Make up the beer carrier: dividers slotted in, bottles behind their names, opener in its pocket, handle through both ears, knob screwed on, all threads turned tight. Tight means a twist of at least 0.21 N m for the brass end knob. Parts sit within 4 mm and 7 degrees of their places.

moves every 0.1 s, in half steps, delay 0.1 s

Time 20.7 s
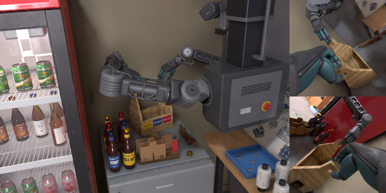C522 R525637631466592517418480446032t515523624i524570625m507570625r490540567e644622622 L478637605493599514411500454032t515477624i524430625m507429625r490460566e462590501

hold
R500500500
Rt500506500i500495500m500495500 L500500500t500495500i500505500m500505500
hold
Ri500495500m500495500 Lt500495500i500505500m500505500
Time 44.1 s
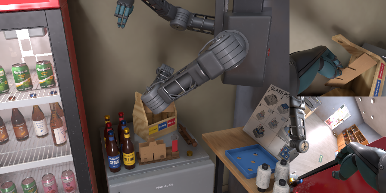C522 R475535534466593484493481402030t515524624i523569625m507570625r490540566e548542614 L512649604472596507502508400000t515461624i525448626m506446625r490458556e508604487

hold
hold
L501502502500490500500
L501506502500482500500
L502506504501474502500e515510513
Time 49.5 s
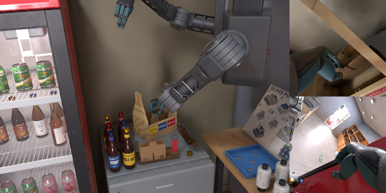C522 R475535534466593484493481402030t515524624i523569625m507570625r490540566e548542614 L510680606471595491559510420016t515469625i524438626m506438625r490460566e525611503

L500480500e488490497
L499458498t500501500m500499500
L498450481501504502500
L501456458501508502500
L499472426502512505500
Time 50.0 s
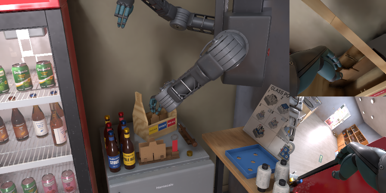C522 R475534534466593484493481402030t515524624i523569625m507570625r490540566e548542614 L510673605471595492558511420017t515469625i524438626m506437625r490460566e521610501

L499486404505516506500e450504393
L501498390503518507500e451498382
L500498388503518507500e460492382
L501496390503518507500e468486381
L501496390503520507500e476480379
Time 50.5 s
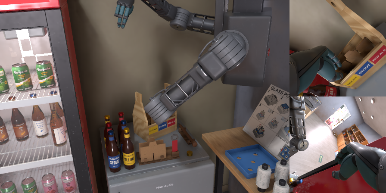C522 R475535534466593484493481402030t515524624i523569625m507570625r490540566e548542614 L509669581465594500546517413017t515470625i524438626m506437625r490460566e509610474

L501500390501520506500e484474382
L501504390499518507500e491468388
L499508391494518511500e496464399
L497514392489518514500
L498520398484518514500
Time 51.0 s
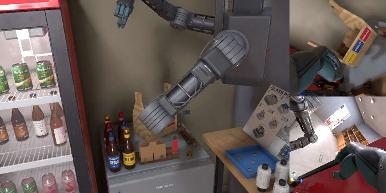C522 R475535534466593484493481402030t515524624i523569625m507570625r490540566e548542614 L509669550457590506527520406017t515470625i524438626m506437625r490460566e506601439

L498524409482516514500
L498522428484512514500
L499518450487508510500e504484474
L499510474
L499502492496502502500
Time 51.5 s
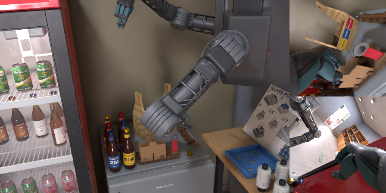C522 R475534534466593484493481402030t515524624i523569625m507570625r490540566e548542614 L509674530448585501514510401017t515470625i524438626m506437625r490460566e507596428

hold
L500500500
L500502500
L502514499502498499500
L508528499504498498500
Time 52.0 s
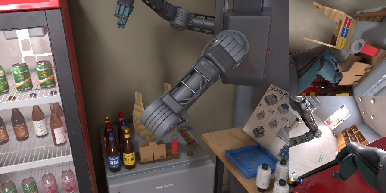C522 R475535534466593484493481402030t515524624i523569625m507570625r490540566e548542614 L509675530448585500514509401017t515470625i524438626m506437625r490460566e508596428

L508540499
L506544499503500501500t500494500i500506500m500504500
L503538501
L502530499t500494499i500507499m500505500
L500518500t500495499i500507499m500505500
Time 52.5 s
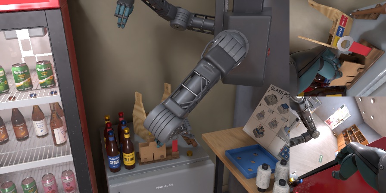C522 R475535534466593484493481402030t515524624i523569625m507570625r490540566e548542614 L510685530448585502515511402007t515464624i524444626m506441625r490460566e510601430

Lt500496500i500506500m500505500
Lt500502500i499500500m500505500
Lm500505500
Lt501495498i499504498m500501499
Lt502488497i499507498m500501498r500500498
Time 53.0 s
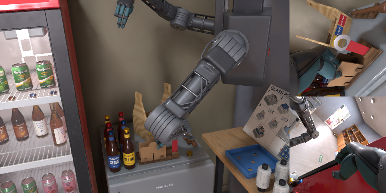C522 R475535534466593484493481402030t515524624i523569625m507570625r490540566e548542614 L510686530448585502515511402002t514464624i523447625m506447625r490460566e511602430

Lt502484495i499509497m500503497r500500497
Li498509497m499505497r500500497
Lr500500497
Lr500500497
L499498498m500505498r500500497
L500482500e490488498
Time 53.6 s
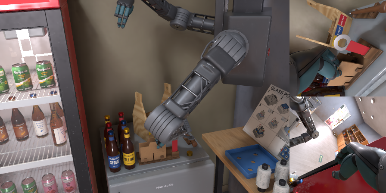C522 R475535534466593484493481402030t515524624i523569625m507570625r490540566e548542614 L510686530448585502515511402000t515461624i524448626m506447624r490460561e511601430

L500462500r500499497
L498450501
L499442498499502498500
L501426497499510498500i497509497r500499498
L503410492500518500500e485442463
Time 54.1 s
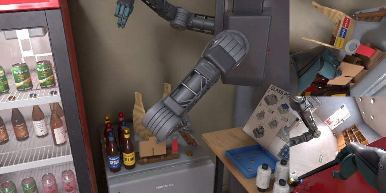C522 R475535534466593484493481402030t515524624i523569625m507570625r490540566e548542614 L510674530448586502513511401000t514462624i524448626m506446625r490459557e508595426

L506400489502524499500e488428453
L508396490501530497500e495422450
L511400504501534497500e495426460
L515410524504536498500e488438483
L517432554504538500500
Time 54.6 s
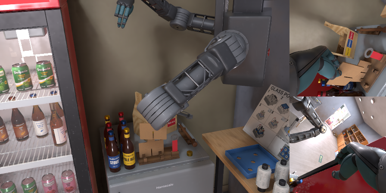C522 R475534534466593484493481402030t515524624i523569625m507570625r490540566e548542614 L512648529451586516488512401000t514462624i523449626m506446625r490458556e505576416

L520454579503538501500
L522478598503538501500
L523490606504536500500
L522498608504534500500e451492610
L523498610504534500500
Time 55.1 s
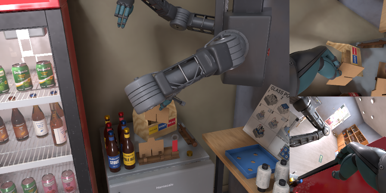C522 R475535534466593484493481402030t515524624i523569625m507570625r490540566e548542614 L519640552459585534456514411000t514462624i523449626m506446625r490458556e493574437

L522498607503534501500
L521496605503532501500
L521496605504532500500
L521500609504534500500
L512514609501534502500
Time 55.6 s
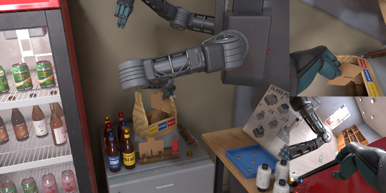C522 R475535534466593484493481402030t515524624i523569625m507570625r490540566e548542614 L525640580471583547431516429000t514462624i523449626m506446625r490458556e487565469

L501528605499532503500
L485548588497526503500
L474560569494520505500
L472556545494514505500
Re500502500 L477542526495508504500e527508551
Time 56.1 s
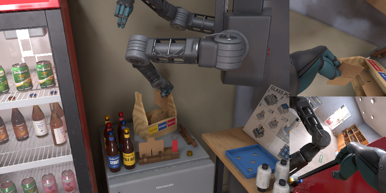C522 R475535534466593484493481402030t515524624i523569625m507570625r490540566e548542614 L523652602480584550416511447000t514462624i523449626m506446625r490458556e496554503

L486526508e511514519
L496510502498500501500e503510507
hold
Lt503487496i498509496m500504498r500499500
L499500498
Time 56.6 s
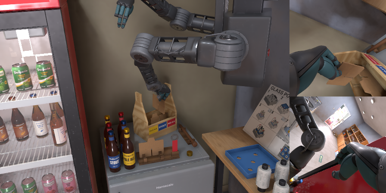C522 R475535534466593484493481402030t515524624i523569625m507570625r490540566e548542613 L520657604480585548414509449000t514462624i523449626m506446625r490458556e498556506

L498508495500494496500
L498514490500490491500
L500518489500490489500
L499516492500492491500
L498510495499494494500
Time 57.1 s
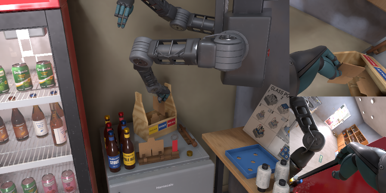C522 R475535534466593484493481402030t515524624i523569625m507570625r490540566e548542614 L520659603482586547418513444000t514462624i523449625m507446625r490457556e496561502

hold
hold
hold
hold
L503500501503496501500
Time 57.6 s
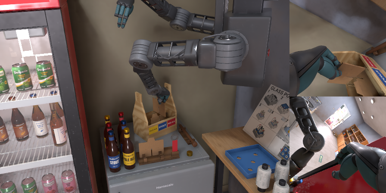C522 R475535534466593484493481402030t515524624i523569625m507570625r490540566e548542614 L520660602483587547420515442000t514462624i523449625m507446625r490457556e496561502

L503500501505492502500
L504502498507490501500
L503500501505492502500
L503500501503494501500
hold
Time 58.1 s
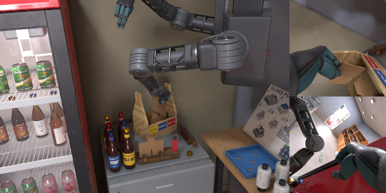C522 R475535534466593484493481402030t515524624i523569625m507570625r490540566e548542614 L521660603479584549423516438000t514462624i523449625m507446625r490457556e494568496

hold
L500500500
L500502500
L500510500
L500520500500502500500
L500526500t504486495
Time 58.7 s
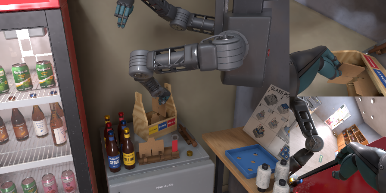C522 R475535534466593484493481402030t515524624i523569625m507570625r490540566e548542614 L521662603479584549423517438000t514462624i523449625m507446625r490457556e494570496

L500524500
L500524500
L500522500
L499514498
hold
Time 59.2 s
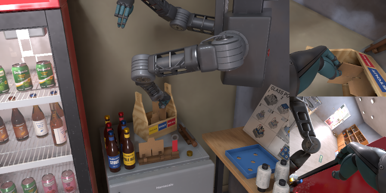C522 R475535534466593484493481402030t515524624i523569625m507570625r490540566e548542613 L521667603479584549423517438000t514462624i523449625m507446625r490457556e496574496

L498500501
hold
L500504500
L499520498
L500540500
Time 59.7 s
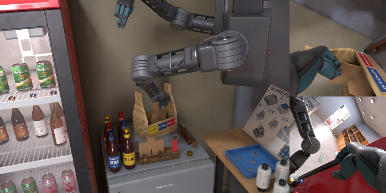C522 R475535534466593484493481402030t515524624i523569625m507570625r490540566e548542614 L521668603479584549423517438000t514462624i523449625m507446625r490457556e496575496

L502556499
L502560499
L499556498
L499548498
L499536498
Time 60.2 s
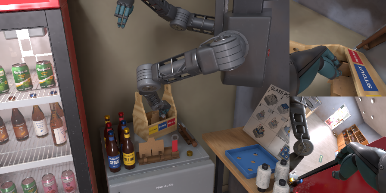C522 R475535534466593484493481402030t515524624i523569625m507570625r490540566e548542613 L521682603479584549423517438000t514462624i523449625m507446625r490457556e500585498

L499524498t505487496i498510496
L499512498
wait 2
Lt502493498i498505498m499503499
Lt500500499i499500500m500501500
Lt500502500i500498500m500498500
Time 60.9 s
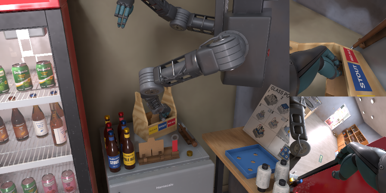C522 R475535534466593484493481402030t515524624i523569625m507570625r490540566e548542614 L521686603479584550423517438000t514462624i524449626m506445625r490457556e503589499

Lt501504500i501495500m500496500
Lt501507500i501487501m500492500r500501502
Lt501505500i500490500m500494500r500501505
Lt500502500i499495500m500497500r500501505
Li499500499r500501506
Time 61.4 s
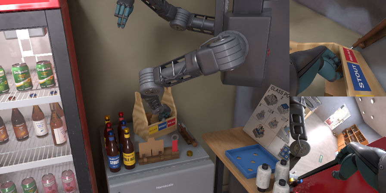C522 R475535534466593484493481402030t515524624i523569625m507570625r490540566e548542614 L521686603479584549423517438016t515469624i524438626m507438625r490458559e503589499

Lr500501505
Lr500501504
hold
hold
L500482500
R500504500t500505500i500495500m500495500 L500462500
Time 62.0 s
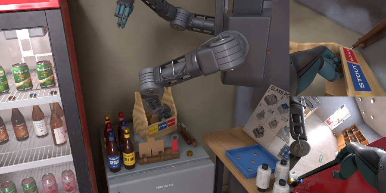C522 R475535534466593484493481402030t515524624i523569625m507570625r490540566e548542614 L521686603479584549423517438015t515468624i524438625m507438625r490459566e502588499

R505524502501498502500 L499450492
R512552503i500495500m500495500 L499452478
R519582503502496504500i500499500m499499500e514550535 L497462449
R523598503502494504500t501510497i500495498m499495498r500500499e521560541 L494474417
R526608504502492504500t500504499i500498499m500497499r500499500e524570539 L490480395
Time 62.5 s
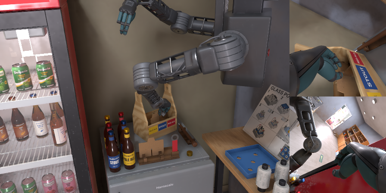C522 R477547535464592485496482402020t515529624i523564625m506564625r490540566e550552620 L520674595478584550423517438015t515468624i524438625m507438625r490459566e494581487

R528612503502492504500t501511497i499494499m500494498r500500498e527570536 L492480390
R527614506502492504500t502516494i499491498m500491497r500500497e530568533 L492478390
R527612506502494505500t500499501i500501501m500500501r500500501e534566531 L491480388
R527612506502494504500t499489504i501506502m500506503e533564525 L491482388
R526612504502492504500m500507503e534560522 L491480388
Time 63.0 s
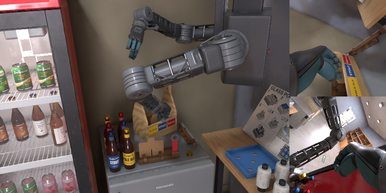C522 R484576536461590484503483401002t516541621i523558624m506558624r490540565e558570628 L518669566478584550423517438015t515468624i524438625m507438625r490459566e489576457

R526612504502492505500 L489480389
R528612503502492505500m500501500 L489482387
R527612506502494504500 L487486388
R525612506502494504500 L482490387
R527612506502494505500e536546508 L480494388
